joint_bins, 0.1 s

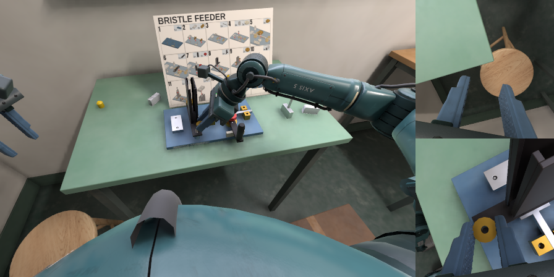R joints 68 45 -73 105 -93 62 -20, 479 -77 877, 15 55 -82, 96 -26 0, 25. L joints 123 65 -114 114 -75 90 -75, 401 300 981, 0 0 -100, -86 51 0, 36. Torso joints 334. Base. Head -12 50. Camera 105 -16 1257, 63 -13 -77, -21 -98 0

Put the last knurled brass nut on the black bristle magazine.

128 126 128 127 127 128 129 0 128 128 128 128 128 128 128 83 128 128 128 128 128 128
